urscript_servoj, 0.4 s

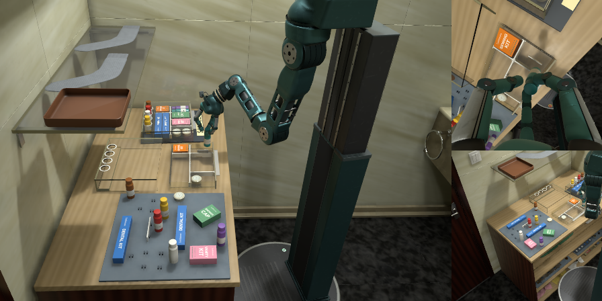R joints 73 9 105 46 -85 125, 304 -347 145, 24 -4 -97, -96 15 -24, 22, tips 0 -16 150, 18 10 152, -18 10 153. Torso joints 752. Base. Camera 592 1033 1014, -22 -79 -57, -97 24 4
servoj([1.2670, 0.1627, 1.8384, 0.8104, -1.4901, 2.1890])
rq_move(217)
set_thumb([0.000, -0.016, 0.150])
set_index([0.018, 0.010, 0.152])
set_middle([-0.018, 0.010, 0.153])
set_torso([0.752])
set_base([0.000, 0.000, 0.0000])

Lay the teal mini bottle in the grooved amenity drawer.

servoj([1.2720, 0.1549, 1.8163, 0.8113, -1.4572, 2.1710])
rq_move(243)
set_thumb([0.000, -0.016, 0.149])
set_index([0.011, 0.006, 0.148])
set_middle([-0.010, 0.006, 0.149])
